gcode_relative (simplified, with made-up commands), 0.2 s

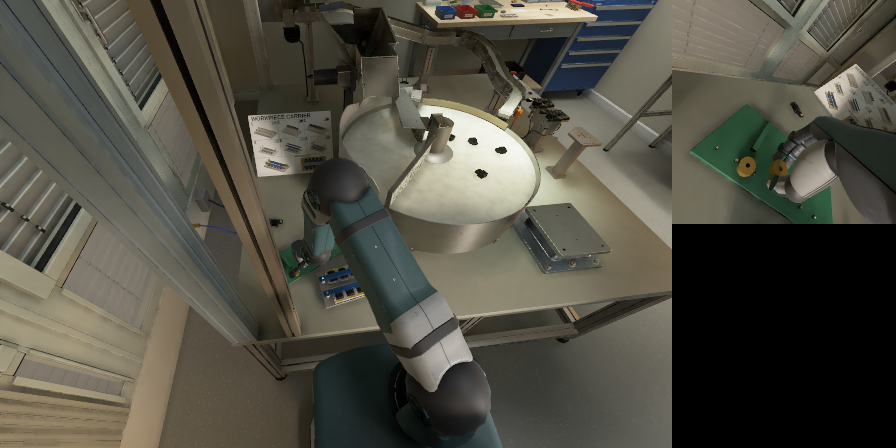R 527 248 59, 0 0 -100, 90 44 0, 18, tips 15 30 124, 24 63 125, 6 64 125. Base. Camera 15 167 919, 62 -5 -79, -8 -100 0

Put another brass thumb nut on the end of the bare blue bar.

G91 G1 X-9.6 Y-18.1 Z9.8 A0.0 B0.0 C-1.0 S3.3
